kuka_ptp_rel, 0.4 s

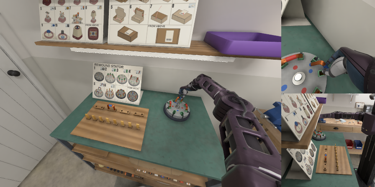R joints 82 44 -90 32 113 -59 -20, 623 -381 945, -17 19 -97, 98 11 -15, 3, tips 13 27 105, 13 50 106, 5 36 63, -8 34 56, -18 33 49. Torso joints 686. Base. Head -7 39. Camera 136 -14 1417, 77 -10 -63, -13 -99 0

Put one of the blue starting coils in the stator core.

PTP_REL {A1 0.29, A2 -0.45, A3 0.24, A4 -1.27, A5 0.09, A6 -0.69, A7 -0.70}
GRIP(0.0)
SET_thumb({thumb_x 1.0, thumb_y 6.4, thumb_z -2.5})
SET_index({index_x 2.2, index_y -8.0, index_z -3.4})
SET_middle({middle_x 0.1, middle_y 0.1, middle_z -3.8})
SET_ring({ring_x 0.1, ring_y 0.0, ring_z -3.1})
SET_little({little_x 0.7, little_y 0.9, little_z -2.6})
